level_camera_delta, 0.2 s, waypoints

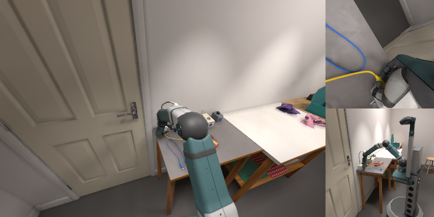R 22 641 615, 48 76 44, -75 62 -23, 0, tips 17 37 105, 19 58 108, 7 45 63. Base. Camera 664, 0 54 84, 100 0 0

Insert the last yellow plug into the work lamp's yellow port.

R500500500500500500500t501506497i501493497m500499501 B500500500
